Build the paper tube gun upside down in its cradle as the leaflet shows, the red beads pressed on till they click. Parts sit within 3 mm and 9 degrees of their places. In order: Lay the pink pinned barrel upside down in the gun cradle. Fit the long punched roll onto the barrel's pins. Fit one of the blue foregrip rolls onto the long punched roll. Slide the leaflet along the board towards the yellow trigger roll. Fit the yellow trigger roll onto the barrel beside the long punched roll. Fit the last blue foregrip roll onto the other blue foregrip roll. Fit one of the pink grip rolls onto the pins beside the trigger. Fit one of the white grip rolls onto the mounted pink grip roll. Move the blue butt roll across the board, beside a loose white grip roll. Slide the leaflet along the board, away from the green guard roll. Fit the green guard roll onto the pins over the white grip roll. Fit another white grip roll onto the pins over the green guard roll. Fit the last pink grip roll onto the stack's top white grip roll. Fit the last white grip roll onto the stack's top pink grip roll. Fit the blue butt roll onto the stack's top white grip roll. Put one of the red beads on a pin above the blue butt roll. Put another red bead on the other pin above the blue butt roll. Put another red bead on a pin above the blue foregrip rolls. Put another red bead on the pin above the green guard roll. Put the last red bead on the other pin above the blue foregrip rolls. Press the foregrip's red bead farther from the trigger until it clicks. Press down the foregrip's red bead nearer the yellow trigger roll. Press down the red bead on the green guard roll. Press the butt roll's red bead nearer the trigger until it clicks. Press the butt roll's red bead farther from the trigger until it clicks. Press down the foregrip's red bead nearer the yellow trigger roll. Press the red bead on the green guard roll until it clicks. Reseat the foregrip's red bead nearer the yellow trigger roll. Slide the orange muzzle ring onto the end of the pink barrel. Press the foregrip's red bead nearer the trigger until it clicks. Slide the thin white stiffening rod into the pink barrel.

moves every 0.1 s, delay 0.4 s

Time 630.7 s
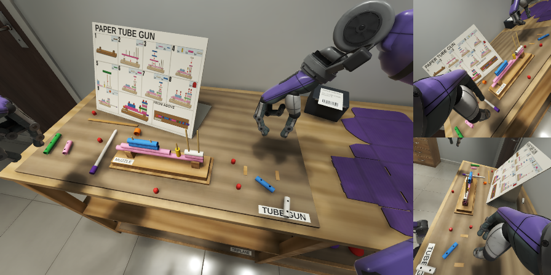C549 R540570319507593464417526550027t515526625i523568626m506568626r490541565e614520277 L416559294500600500450500413012t515472625i515434626m507457574r490460566e378512204 E485549

R474489532493528503500
R473490533494528503500
R473490532494528504500
R473490531494529505500
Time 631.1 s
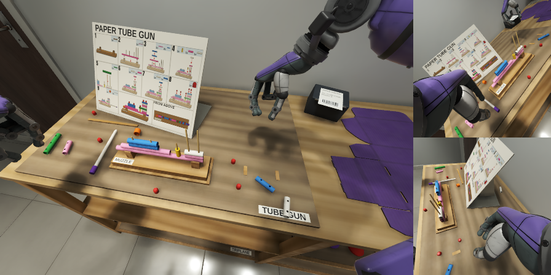C549 R534564329490588454444533576027t515526625i523568626m506568626r490541565e609515284 L416559294500600500450500413012t515472625i515434626m507457574r490460566e378512204 E485549

R473489531495529505500
R474490530496528505500
R475490528496527506500
R477491526497525506500
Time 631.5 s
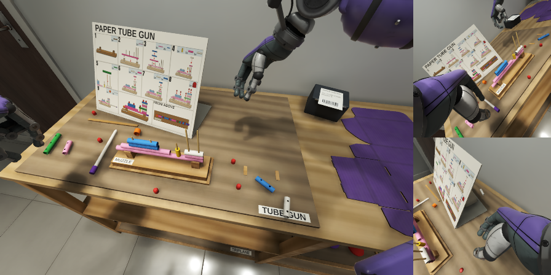C549 R522560343467583454476540589027t515526625i523568626m506568626r490541565e600511292 L416559294499600500450500413012t515472625i515434626m507457574r490460566e378512204 E485549

R479492523498521505500e480490509
R483494518498518504500e482490507
R487495514499514504500e487491504
R491496510500510503500e492496503
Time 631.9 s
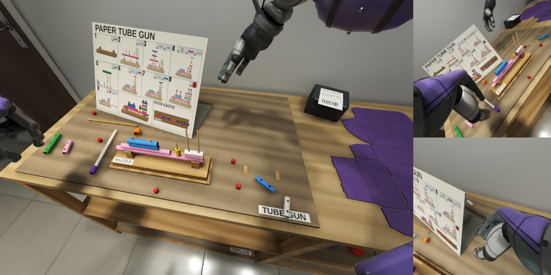C549 R510555356445576466509546588027t515526625i523568626m506568626r490541565e590507299 L416559294499600500450500413012t515472625i515434626m507457574r490460566e379512204 E485549

R495498505500505501500
hold
hold
hold
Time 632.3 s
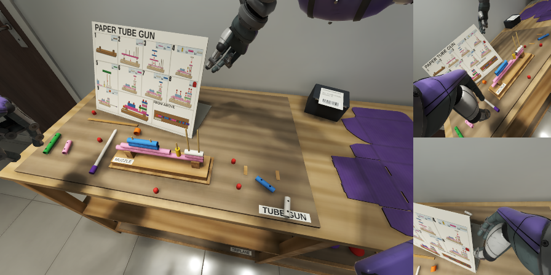C549 R502552364433572480529550582027t515526625i523568626m506568626r490541565e583503302 L416558294500600500450500413012t515472625i515434626m507457574r490460566e379512204 E485549

R496505499t500498500i500503500m500503500
R492510499
R488513498
R489512498
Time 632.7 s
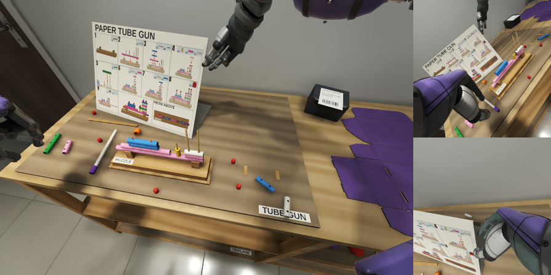C549 R501552365432571483532550581027t515526625i523568626m506568626r490541565e582503302 L416558294500600500450500413012t515472625i515434626m507457574r490460566e378512204 E485549

R489512498
R489512498500499500500
R488513498
R489511498
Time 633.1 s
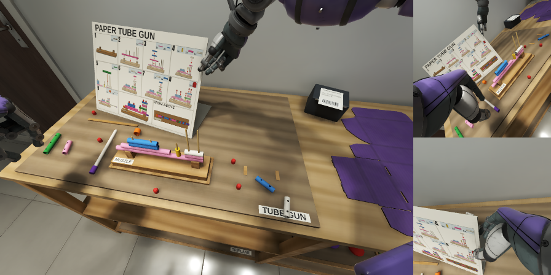C549 R497555365432571483532550581032t515524625i523570626m506570626r490541565e580504303 L416558294500600500450500413012t515472625i515434626m507457574r490460566e378512204 E485549

R493507499
R498503500
hold
hold
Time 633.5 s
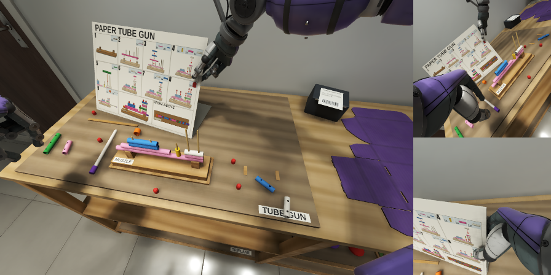C549 R493560364432571482531550581032t515524625i523571626m506571626r490541565e577506305 L416558294500600500450500413012t515472625i515434626m507457574r490460566e378512204 E485549

Rt500506500i500496500m500496500
Rt500508500i500494500m500494500
Rt500508500i500494500m500494500
Rt500507500i500494500m500494500
Rt500506500i500494500m500494500
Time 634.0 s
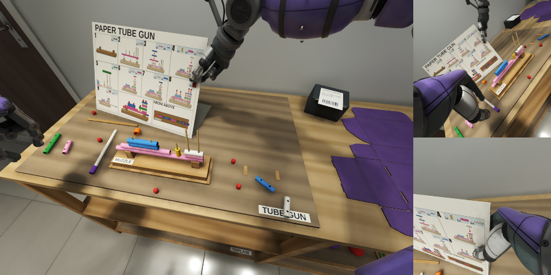C549 R491562364432571482531550581032t515524625i523571626m506571626r490541565e576506306 L416558294500600500450500413012t515472625i515434626m507457574r490460566e378512204 E485549

Rt500504499i500494499m500494499
R500500500t500501499i500494499m500494499
Ri500495500m500494500
Ri500496500
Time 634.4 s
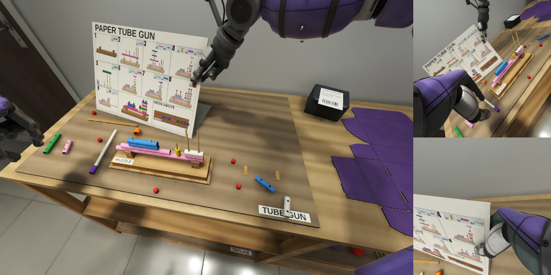C549 R491562364432571482531550581016t515533625i523563626m506563626r490541565e576506306 L416558294500600500450500413012t515472625i515434626m507457574r490460566e378512204 E485549

Ri500495500m500495500
Rt500502500i500499500m500499500
Rt501507498i499498499m500497498r500500499
R501500499t500505500i500498500m500498500r500500501
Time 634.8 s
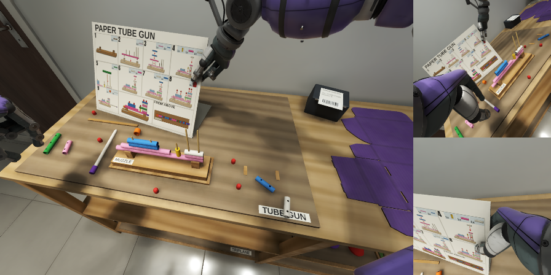C549 R491562364432571482531550581006t515534625i524556625m506556625r490541565e576506306 L416558294500600500450500413012t515472625i515434626m507457574r490460566e378512204 E485549

R508500497t500502500i500499500m500499500
R516500494t501506498i500497499m499496498r500500499e515499493
R523500492t501510496i499495498m499494497r500500497e520498490
R525500491t501511496e523500488
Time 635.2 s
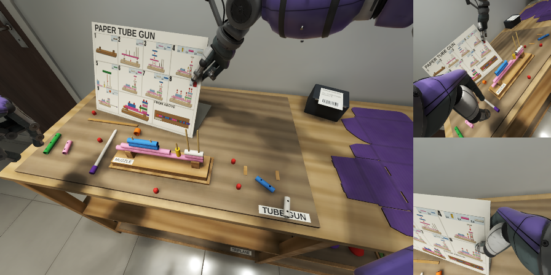C549 R491562364432571482531550581001t515537624i523552625m506552625r490541565e576506306 L416558294500600500450500413012t515472625i515434626m507457574r490460566e378512204 E485549

R526500490i498495498m500494497r500500497e524502487
R525500490r500500497e523503487
R526500490t500511497i499495498r500500497e523504486
R526500490r500500497
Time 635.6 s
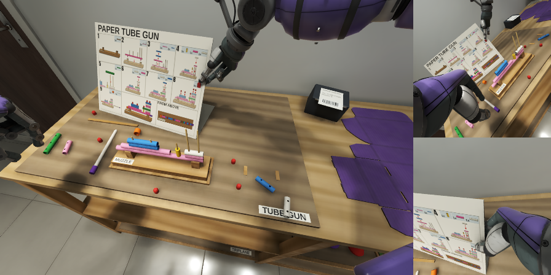C549 R498562361432571482531550581000t515537624i524552625m506551625r490541564e581506303 L416559294500600500450500413012t515472625i515434626m507457574r490460566e379512204 E485549

R526500490
R526500491t500511496r500501497e523512485
R526500491e522514485
R526500491
